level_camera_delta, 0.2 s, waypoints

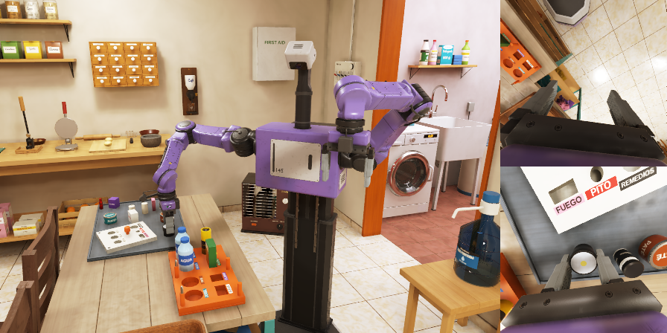R -321 656 1362, 0 100 0, -36 0 93, 46. L 243 303 912, 0 100 0, 90 0 -44, 94. Base. Camera 1534, 0 29 96, 100 0 0

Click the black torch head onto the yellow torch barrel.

R501484499500500500490 L500500500 B500500500
